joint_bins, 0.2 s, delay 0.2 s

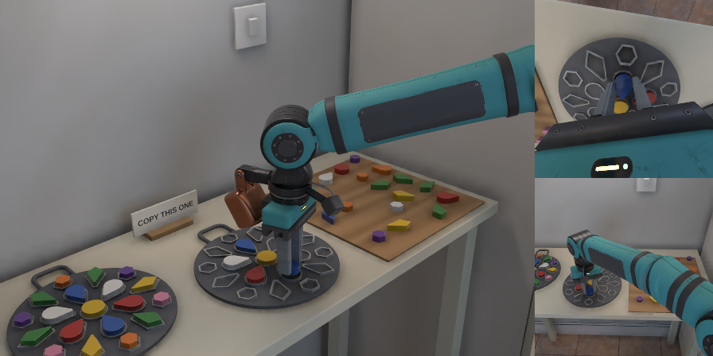R joints -41 10 96 0 74 21, 579 453 38, 0 0 -100, -35 94 0, 30. Camera -45 1062 597, 67 -61 -42, -68 -74 -2

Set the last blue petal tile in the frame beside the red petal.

128 128 129 128 127 128 1
